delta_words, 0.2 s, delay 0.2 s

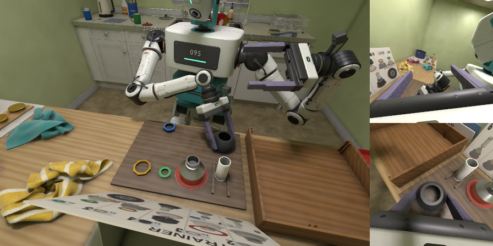R 168 500 470, 34 81 -48, -82 0 -57, 92. L 197 200 494, -100 7 7, 3 -43 90, 128. Base. Camera 1357, 2 66 75, 100 -3 0

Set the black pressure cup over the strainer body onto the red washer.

R left 2 up 19 near 3 tipaway 0 close 8 B500500500
